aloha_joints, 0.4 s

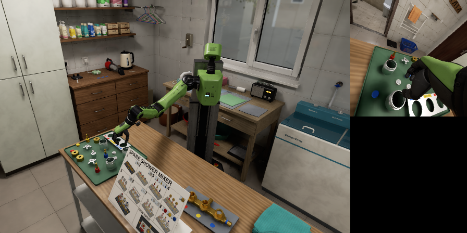R joints 49 42 63 -94 48, 562 -599 950, 0 0 -100, 25 -97 0, 33, tips 15 23 124, 24 71 125, 6 71 125, -10 40 66. Torso joints 637. Base. Camera 1749 -299 1775, -88 2 -47, 1 100 3
[0.854, 0.740, 1.108, -1.637, 0.829, 0.35, 0.015, 0.023, 0.124, 0.024, 0.071, 0.125, 0.006, 0.071, 0.125, -0.010, 0.040, 0.066, 0.637, 0.000, 0.000, 0.000]

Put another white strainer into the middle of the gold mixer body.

[0.901, 0.806, 0.961, -1.571, 0.849, 0.34, 0.015, 0.022, 0.124, 0.024, 0.070, 0.125, 0.006, 0.071, 0.125, -0.010, 0.040, 0.066, 0.637, 0.000, 0.000, 0.000]
